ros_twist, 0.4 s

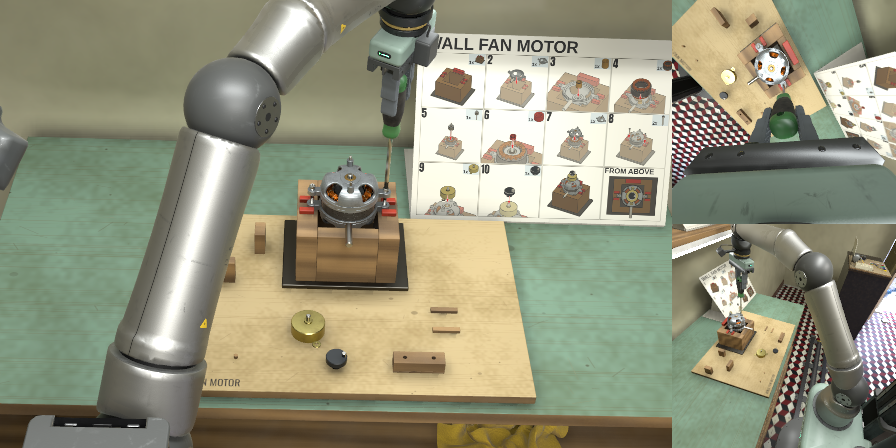R 566 -292 322, 6 1 -100, 88 -47 5, 32. Base. Camera -701 -164 1191, 76 -3 -65, -1 -100 4

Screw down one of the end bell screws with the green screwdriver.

twist: {linear: {x: 0.001, y: 0.000, z: 0.000}, angular: {x: 0.10, y: 0.01, z: -2.13}}
gripper: {position: 0.022}
cmd_vel: {linear: {x: 0.000, y: 0.000}, angular: {z: 0.000}}
